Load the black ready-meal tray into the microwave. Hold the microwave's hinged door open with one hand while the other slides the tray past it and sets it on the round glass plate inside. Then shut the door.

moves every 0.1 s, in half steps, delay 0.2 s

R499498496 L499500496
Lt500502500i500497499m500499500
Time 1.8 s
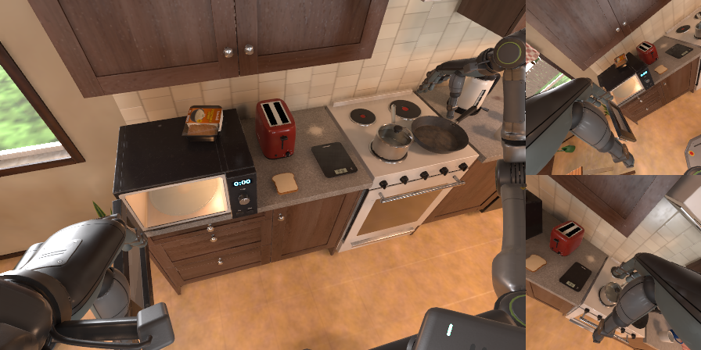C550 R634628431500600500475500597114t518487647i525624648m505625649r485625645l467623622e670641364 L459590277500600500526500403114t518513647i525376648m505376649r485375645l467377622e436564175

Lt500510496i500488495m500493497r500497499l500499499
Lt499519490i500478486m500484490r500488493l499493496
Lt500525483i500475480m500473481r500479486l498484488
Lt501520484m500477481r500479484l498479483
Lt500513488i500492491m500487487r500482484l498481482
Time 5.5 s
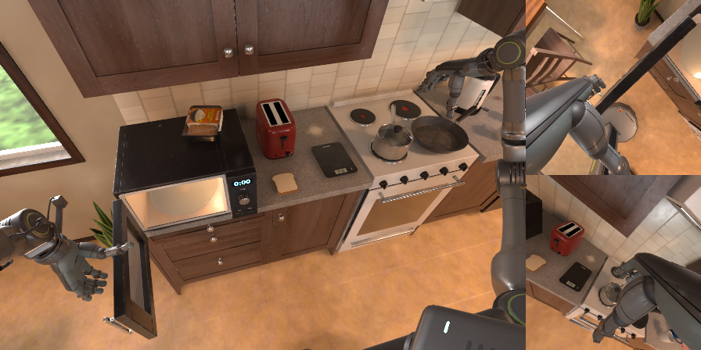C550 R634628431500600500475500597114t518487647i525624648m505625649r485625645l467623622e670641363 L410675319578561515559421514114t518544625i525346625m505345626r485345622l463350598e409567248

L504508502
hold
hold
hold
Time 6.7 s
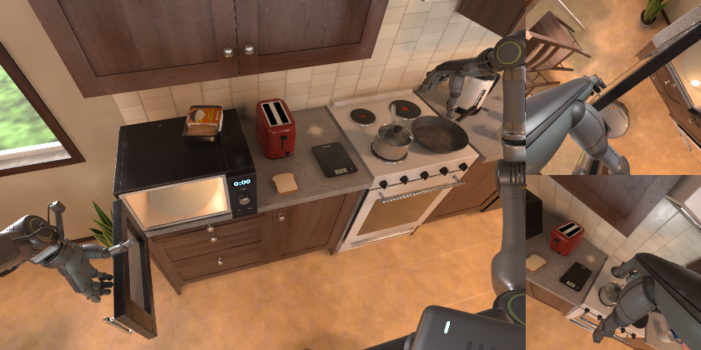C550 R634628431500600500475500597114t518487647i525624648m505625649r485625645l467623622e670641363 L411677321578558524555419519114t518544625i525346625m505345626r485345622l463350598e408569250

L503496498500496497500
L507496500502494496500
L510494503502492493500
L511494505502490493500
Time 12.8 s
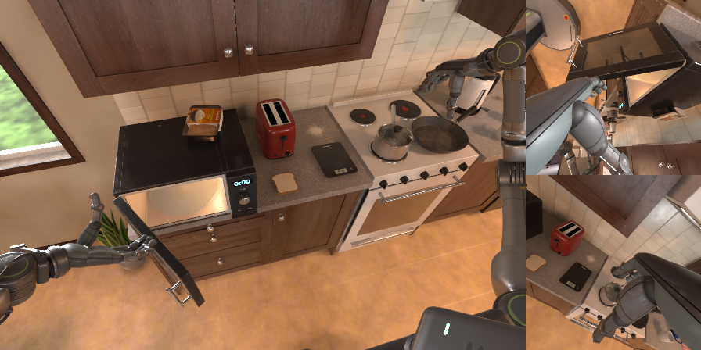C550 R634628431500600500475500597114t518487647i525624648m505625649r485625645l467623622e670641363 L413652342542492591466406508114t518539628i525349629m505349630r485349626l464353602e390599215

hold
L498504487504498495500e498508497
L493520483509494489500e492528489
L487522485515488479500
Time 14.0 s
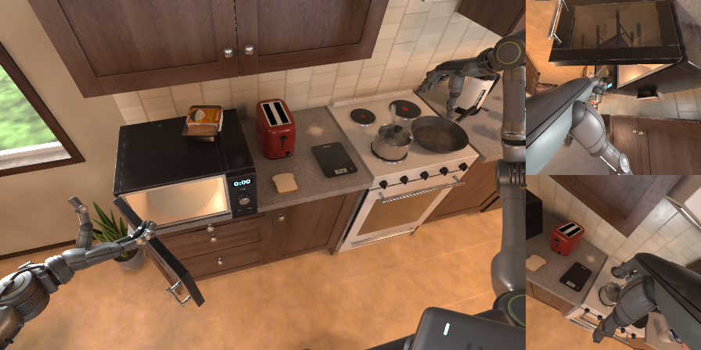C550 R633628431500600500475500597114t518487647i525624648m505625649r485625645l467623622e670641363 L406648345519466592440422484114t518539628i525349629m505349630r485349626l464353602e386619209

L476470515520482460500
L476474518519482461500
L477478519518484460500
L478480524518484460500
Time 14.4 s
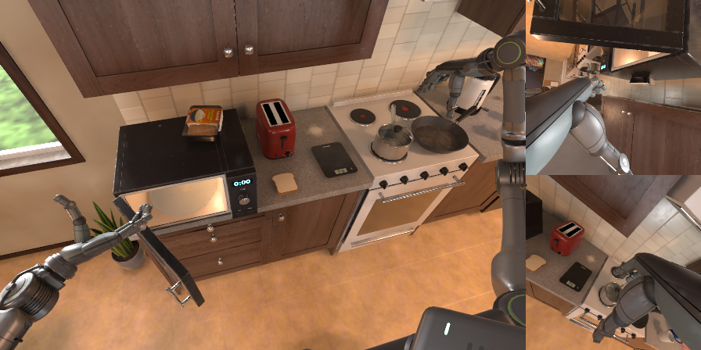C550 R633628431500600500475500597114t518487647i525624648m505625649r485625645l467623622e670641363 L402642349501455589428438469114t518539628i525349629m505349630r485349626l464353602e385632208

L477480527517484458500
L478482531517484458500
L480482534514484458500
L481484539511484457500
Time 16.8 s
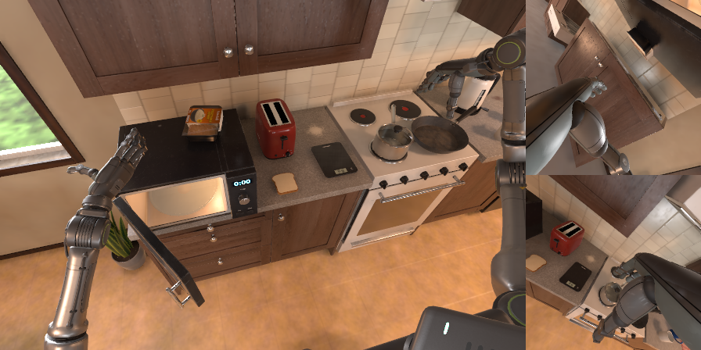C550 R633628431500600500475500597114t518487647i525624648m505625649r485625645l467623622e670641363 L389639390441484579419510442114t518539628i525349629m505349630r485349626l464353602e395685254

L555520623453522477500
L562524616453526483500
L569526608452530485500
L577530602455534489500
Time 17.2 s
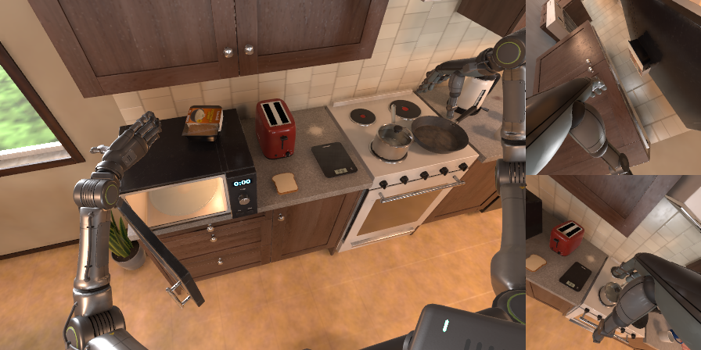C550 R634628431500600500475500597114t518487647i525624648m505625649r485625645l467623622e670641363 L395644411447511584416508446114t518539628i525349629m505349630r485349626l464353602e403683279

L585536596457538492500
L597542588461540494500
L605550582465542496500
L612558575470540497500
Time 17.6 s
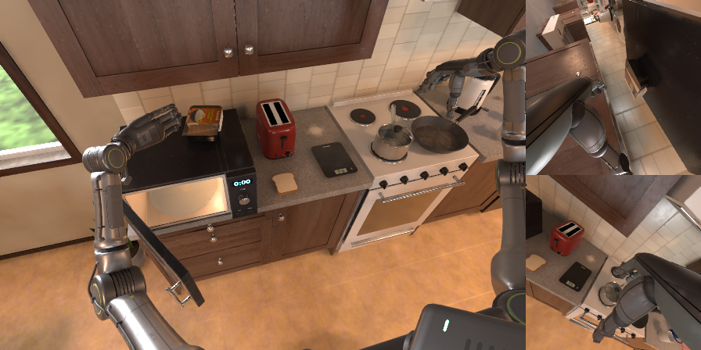C550 R634628431500600500475500597114t518487647i525624648m505625649r485625645l467623622e670641363 L408650427464535587408501461114t518539628i525349629m505349630r485349626l464353602e413675301

L613566566477538499500
L609568557484534499500
L597564545490528500500
L579554534496522501500
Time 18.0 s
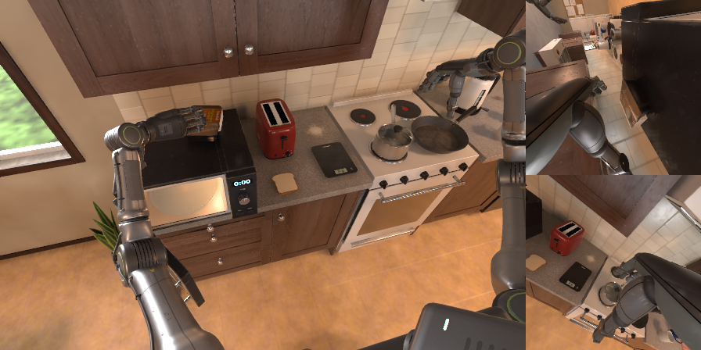C550 R634628431500600500475500597114t518487647i525624648m505625649r485625645l467623622e670641363 L426660439483548586402497481114t518539628i525349629m505349630r485349626l464353602e425668317

L558540522498514501500
L535526511498510501500
L518512504
hold
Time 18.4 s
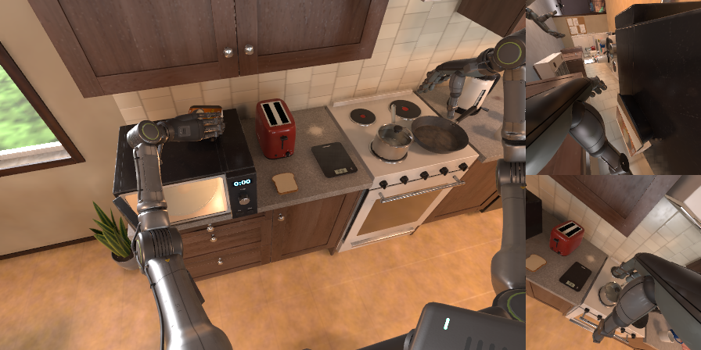C550 R634629431500600500475500597114t518487647i525624648m505625649r485625645l467623622e670641363 L439669445492551586400496493114t518539628i525349629m505349630r485349626l464353602e434667324

hold
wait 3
L496498495
L495498494
L494498495
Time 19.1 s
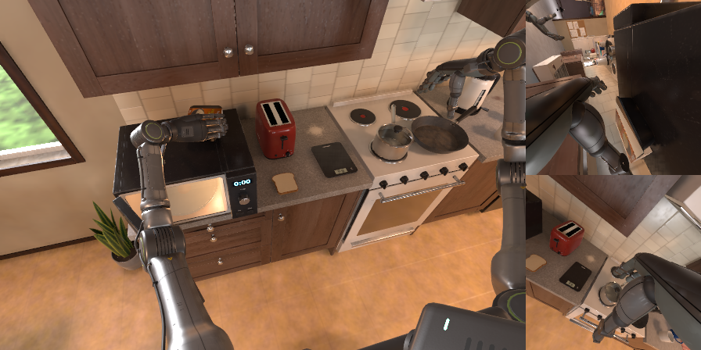C550 R634628431500600500475500597114t518487647i525624648m505625649r485625645l467623622e670641363 L440670446494551586400496495114t518539628i525349629m505349630r485349626l464353602e436666325

hold
hold
hold
L500500497
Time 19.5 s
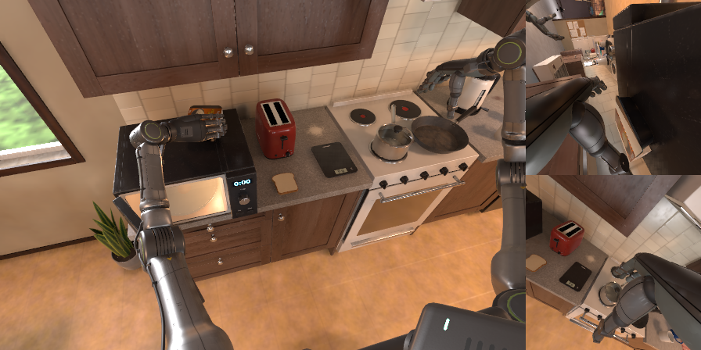C550 R634628431500600500475500597114t518487647i525624648m505625649r485625645l467623622e670641363 L440670446494551586400496495114t518539628i525349629m505349630r485349626l464353602e435666325

L500510503
L501520512
L500528517
L501532522
L500532520
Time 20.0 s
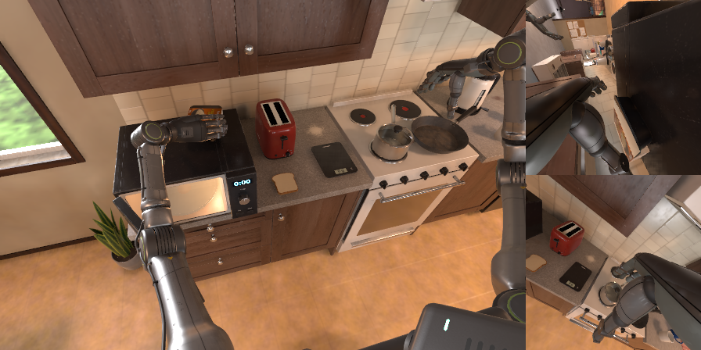C550 R634628431500600500475500597114t518487647i525624648m505625649r485625645l467623622e670641363 L440672447494551586400496495114t518539628i525349629m505349630r485349626l464353602e436666325

L502530516
L502526513
L501522512
L500516507
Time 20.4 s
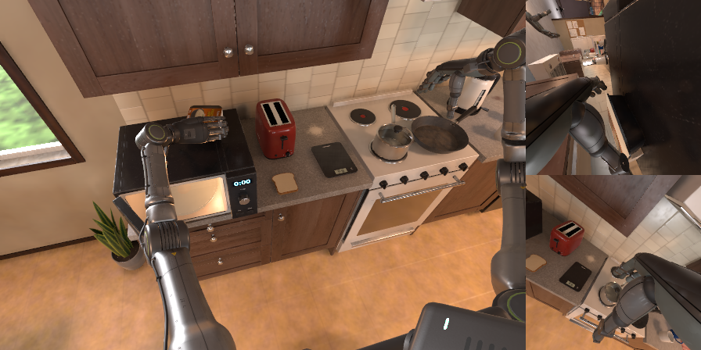C550 R634628431500600500475500597114t518487647i525624648m505625649r485625645l467623622e670641363 L440677451494551586400496495114t518539628i525349629m505349630r485349626l464353602e439664327

hold
hold
Lt503499501
L499502496500500497500
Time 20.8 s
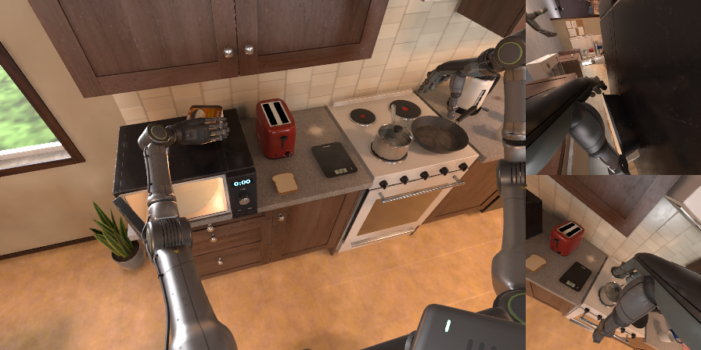C550 R634628431500600500475500597114t518487647i525624648m505625649r485625645l467623622e670641363 L440680453493551586400496495114t516540628i525349629m505349630r485349626l464353602e440662329

L499502496t504498501
Lt503496503i500502502m500502502r500502502l501502503
Lt503495507i500506505m500505505r500505505l502505506
L499504496500500497500t502496506
Lt503495506i500506505m500505505r500505505l501504504
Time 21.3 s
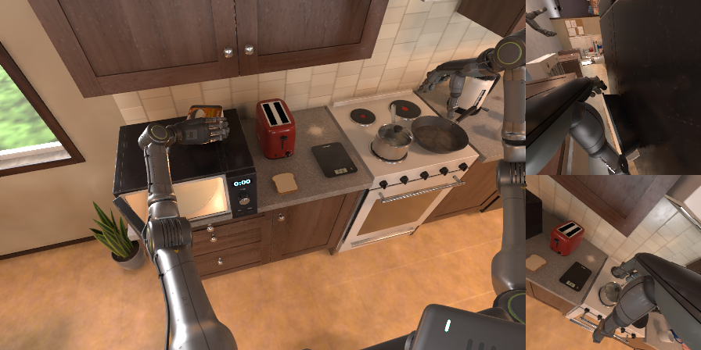C550 R634628431500600500475500597114t518487647i525624648m505625649r485625645l467623622e670641363 L440680453493551586400496494114t516540628i525350629m505349630r485349626l464354602e440662329

L499504496t503494504i500505504m500506504r500506504l501504504
Li500505504m500506504r500506504l501504504
Lt503495503i500505504m500506504r500506504l500504504
Lt503496503i500505504m500504504r500504504l500505504
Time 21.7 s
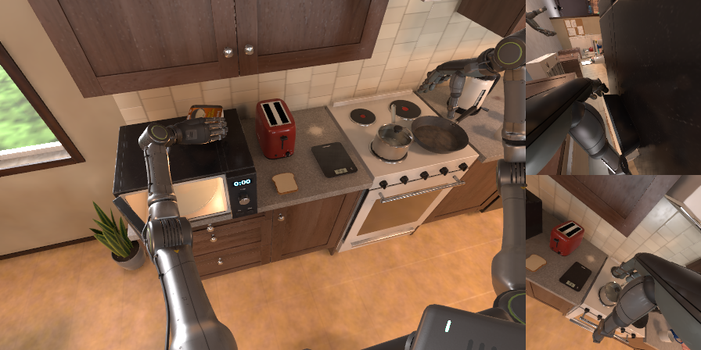C550 R634628431500600500475500597114t518487647i525624648m505625649r485625645l467623622e670641363 L440680453493551586400496494114t515537633i525357636m505356636r485356632l466360609e441662329

Lt503496502i501505504m500504504r500504503l500505505
Lt503496501i501500500m500505503r500505503l500505504
Lt502495502m500506503r500506504l500505503
Lt502497502i500499499m500506503l500505503
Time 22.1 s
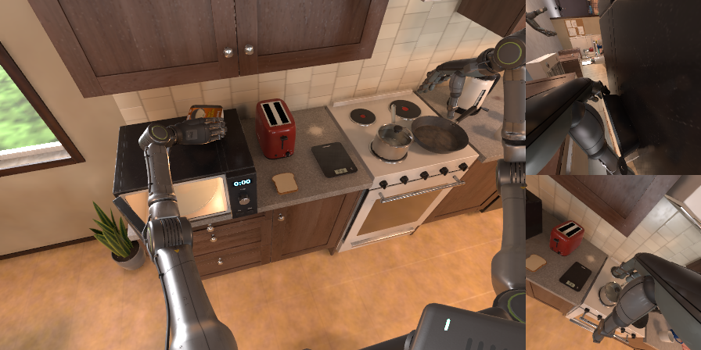C550 R634628431500600500475500597114t518487647i525624648m505625649r485625645l467623622e670641363 L441680453493551586400496495114t515531637i525362640m505362641r485362637l466366614e441662329

Lt502502499m500504503r500504503l500505503
Lm500504503r500505503l499505503
Lm500504503r500505503l499505503
Lm500505503r500506503l499505502
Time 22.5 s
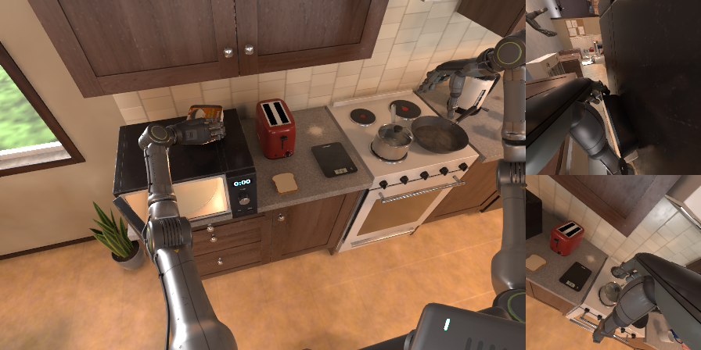C550 R634628431500600500475500597114t518487647i525624648m505625649r485625645l467623622e670641363 L440680453493551585400496495114t516527638i525361639m505369646r485369642l468377622e440662329

Lt502496502i500503501m500501500r500500499l499493496
Lt502488505i500506502m500502499r500498499
Lt502482507i500509503m500504499
Lt502484505i500508503m500507500
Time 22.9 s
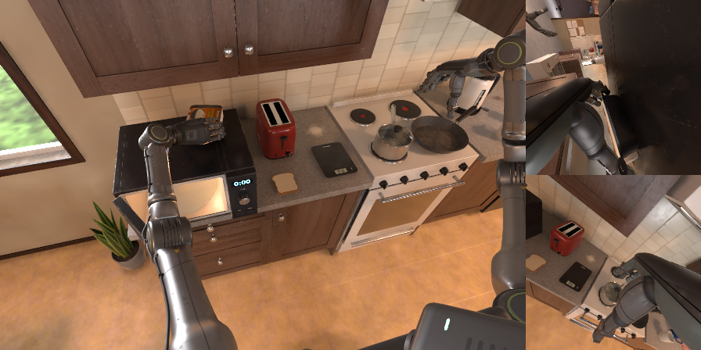C550 R634628431500600500475500597114t518487647i525624648m505625649r485625645l467623622e670641363 L440680453494551585400496495114t516529637i525362640m505371648r485374644l467384626e440662329

Lt502489503i499508503m500509501
Lt503493502i499509504m500511502
hold
Lt503494502i499509504m499512502r500502501l501500500
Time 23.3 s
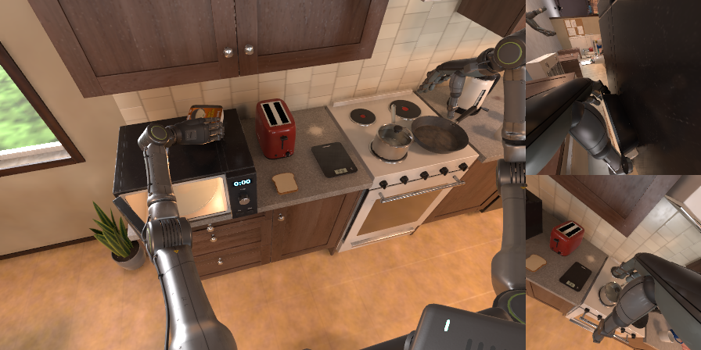C550 R634628431500600500475500597114t518487647i525624648m505625649r485625645l467623622e670641363 L440680453493551585400495494114t515518642i526364640m505369646r485371643l466376621e440662329

hold
hold
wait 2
L512500499502498496500
L524500505502494496500
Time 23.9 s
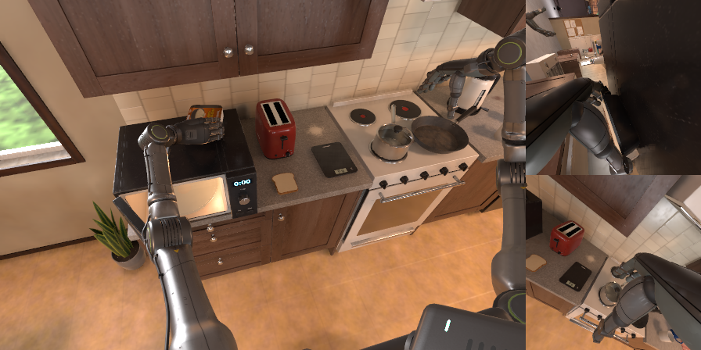C550 R634628431500600500475500597114t518487647i525624648m505625649r485625645l467623622e670641363 L440680453493552585400495495114t515518642i525366641m505371647r485373644l467376622e440662329

L541500512502490496500
L559498519501486494500t504492502l499500500
L575498522501482494500
L585498525501478494500
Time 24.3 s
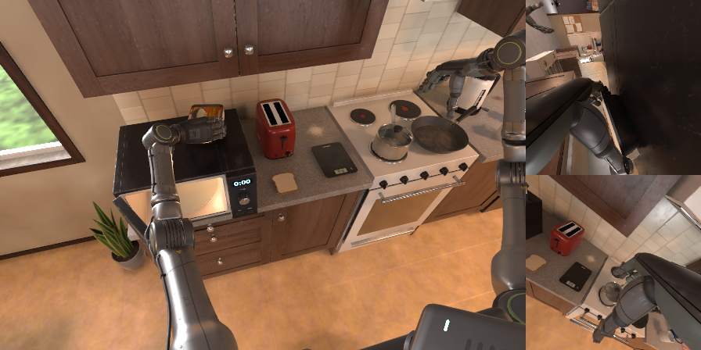C550 R634628431500600500475500597114t518487647i525624648m505625649r485625645l467623622e670641363 L443680454490551585401495491114t515519642i525366641m505371647r485373644l467376622e442663329

L587500523500474497500
L580500521500470497500
L567498518502468496500
L554498513502468496500
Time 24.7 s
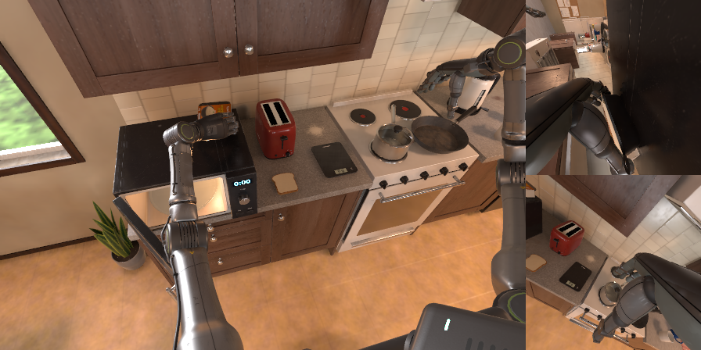C550 R634628431500600500475500597114t518487647i525624648m505625649r485625645l467623622e670641363 L454680458479552583402495479114t516520642i525366641m505371647r485373644l467377623e450669331

L539498509504468495500t501492502m500511502
L531498505502468496500
L526498501502468496500
L523496498502468496500
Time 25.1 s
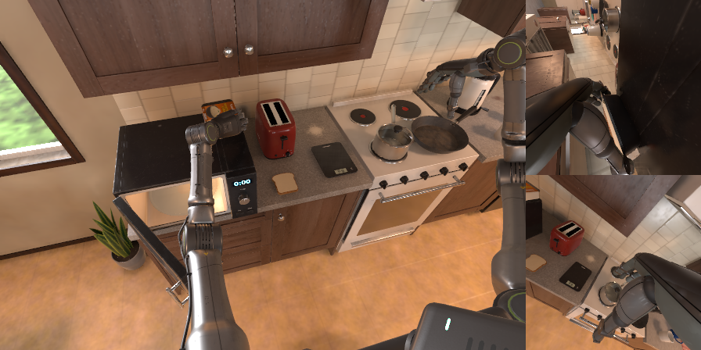C550 R634628431500600500475500597114t518487647i525624648m505625649r485625645l467623622e670641363 L462679461466552578407495463114t517520642i525366641m505371647r485373644l467377623e459674332

L520496493502468496500
L516496488503468498500
L514496482503468498500
L512498479503468498500
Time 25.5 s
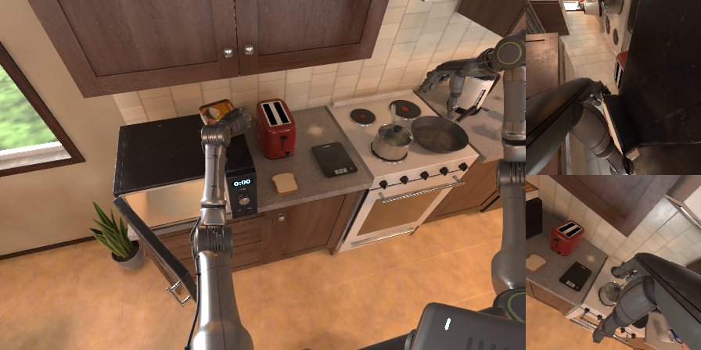C550 R634628431500600500475500597114t518487647i525624648m505625649r485625645l467623622e670641363 L465679461453553571415495447114t516520642i525366641m505371647r485373644l467377623e466677333

L511498475502468499500
L508498474502468499500
L508498474502470499500i499511504m500512502
L504498475502474499500
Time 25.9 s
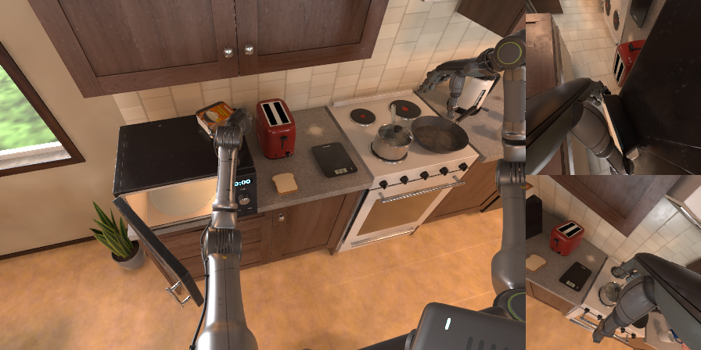C550 R634628431500600500475500597114t518487647i525624648m505625649r485625645l467623622e670641363 L466679458442552562425495434114t516520642i525366641m505371647r485373644l467377623e472681332

L503498478502480499500
L500498483502484499500
hold
L500498493
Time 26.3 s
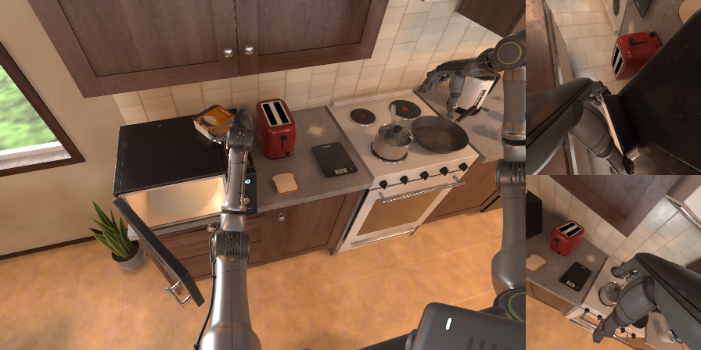C550 R634628431500600500475500597114t518487647i525624648m505625649r485625645l467623622e670641363 L467679454434552554435495424114t516520642i525366641m505371647r485373644l467377623e477684331

hold
hold
hold
Lt501493502i499508503m500510502
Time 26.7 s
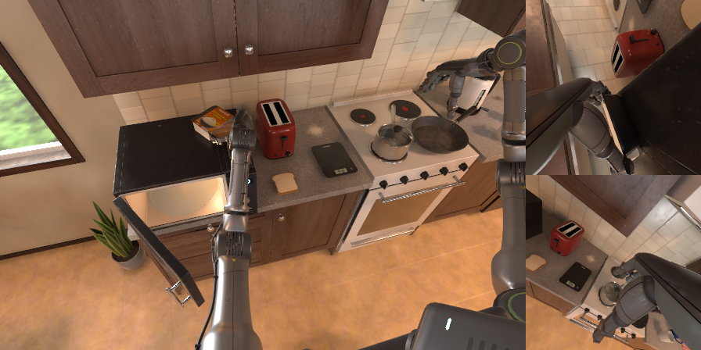C550 R634628431500600500475500597114t518487647i525624648m505625649r485625645l467623622e670641363 L467679454432552552437495422114t517520642i525366641m505371647r485373644l467377623e479684331

Lt500498501i500503502m500503501l500499500
Lt500501500i500499500m500499500
Li500500499m500499499r500499499
Lt500500499i499500499r500498499
Lt499500499m500499499l500499499
Lt507503498i499497498m500498498r500496498l500497498
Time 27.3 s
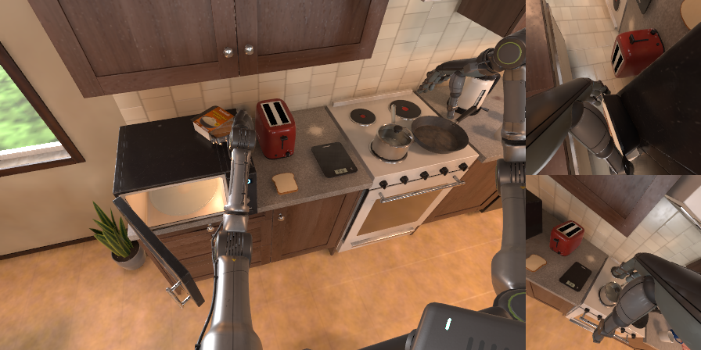C550 R634628431500600500475500597114t518487647i525624648m505625649r485625645l467623622e670641363 L467679454432552552437495422114t515522641i526364640m505369647r485373644l467377622e479684331

Lt506507496i500492494m500493494r500492495l500492495
Lt503512492i500487489m500490491r500490493l500488491
Lt498513489i500485488m500487489r500482486l499484487
Lt497512489m500490491r500487489l498485485
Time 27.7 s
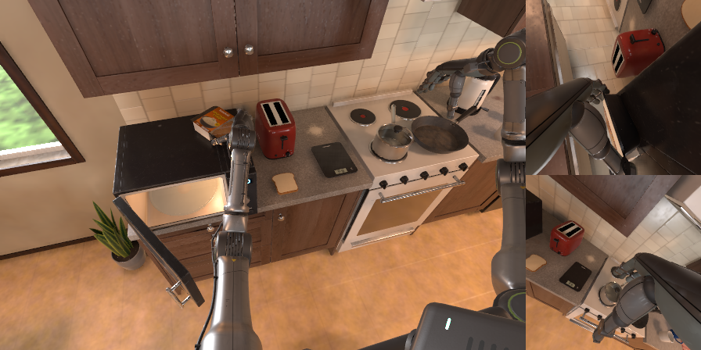C550 R634628431500600500475500597114t518487647i525624648m505625649r485625645l467623622e670641363 L467679453433552552437496422114t520528638i525359636m505364643r485366640l466371618e479684331

Lt501507492m500490491
Lt501501498m500493495r500494495
Lt502500499m500496497
Lt502500500i500501501l499496495
